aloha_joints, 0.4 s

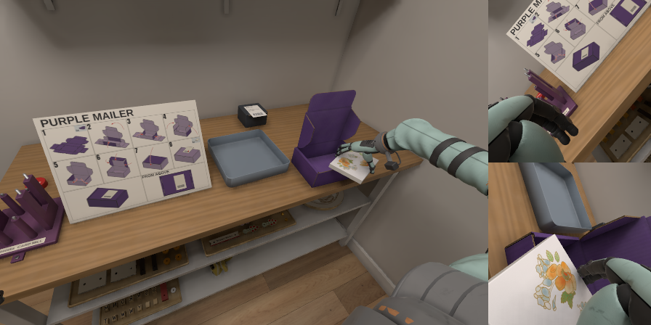R joints -32 82 31 81 115 -53 -30, 344 -683 960, 5 -24 -97, 98 20 0, 81, tips 14 -21 98, 19 97 100, 4 96 103. L joints 33 71 -32 137 67 -84 77, 421 219 963, 9 -1 -100, -96 26 -9, 35, tips 12 -15 105, 18 -63 106, 3 -63 105. Torso joints 265. Base. Head -34 35. Camera 117 -51 1402, 61 -46 -65, -56 -83 6
[0.573, 1.234, -0.558, 2.390, 1.164, -1.468, 1.342, 0.43, 0.012, -0.015, 0.105, 0.018, -0.063, 0.106, 0.003, -0.063, 0.105, -0.567, 1.437, 0.532, 1.422, 2.015, -0.930, -0.523, 1.00, 0.014, -0.021, 0.098, 0.019, 0.097, 0.100, 0.004, 0.096, 0.103, 0.265, 0.000, 0.000, 0.000, -0.600, 0.619]

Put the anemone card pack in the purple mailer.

[0.573, 1.234, -0.558, 2.389, 1.164, -1.467, 1.342, 0.43, 0.013, -0.016, 0.105, 0.018, -0.063, 0.105, 0.003, -0.063, 0.105, -0.203, 1.606, 0.046, 1.283, 1.821, -0.755, -0.127, 1.00, 0.011, -0.017, 0.099, 0.018, 0.076, 0.106, 0.005, 0.082, 0.105, 0.265, 0.000, 0.000, 0.000, -0.600, 0.619]
